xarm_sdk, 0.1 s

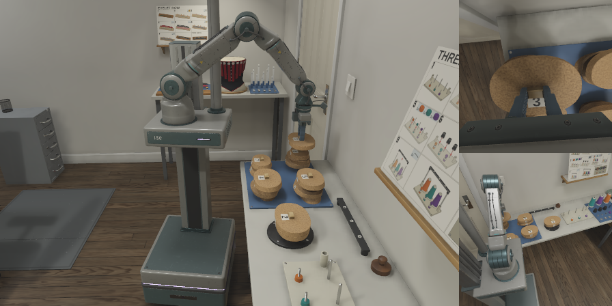R 18 548 162, 0 0 -100, 99 13 0, 27. Base. Camera 1455 406 740, -90 -12 -42, -12 99 -2
arm.set_servo_cartesian([18.4, 547.7, 162.5, -179.8, 0.2, 97.7])
arm.set_gripper_position(209)
base.move(0.0, 0.0, 0.0)

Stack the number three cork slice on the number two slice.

arm.set_servo_cartesian([70.1, 542.0, 166.2, -179.7, 0.2, 97.7])
arm.set_gripper_position(148)
base.move(-0.1, 0.0, 0.0)
